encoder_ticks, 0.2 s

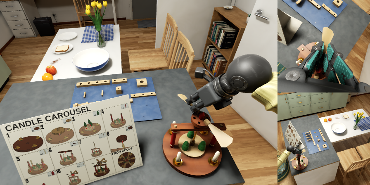R joints 148 100 40 134 83 72 -166, 555 -424 252, 45 22 -87, 43 -90 -1, 11. Torso joints 742. Base. Camera 158 -214 698, 73 -3 -69, -8 -100 -4
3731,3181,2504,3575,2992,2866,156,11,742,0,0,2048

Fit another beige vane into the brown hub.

3727,3176,2498,3571,2994,2860,150,9,742,0,0,2048
